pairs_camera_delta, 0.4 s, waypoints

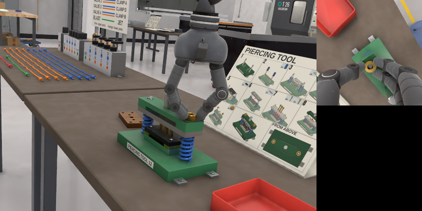R 76 10 784, -10 96 28, -98 -14 11, 17, tips 0 -20 175, 15 18 177, -15 20 178. Base. Camera 360, 10 -96 -27

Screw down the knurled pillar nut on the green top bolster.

position x=-1 y=-1 z=-1 rotation rx=-4.7 ry=+43.7 rz=+12.8 grip=-15 thumb thumb_x=+0 thumb_y=+8 thumb_z=-3 index index_x=+0 index_y=-6 index_z=-2 middle middle_x=+0 middle_y=-7 middle_z=-2 | base forward=+0 left=+0 turn_left=+0.0
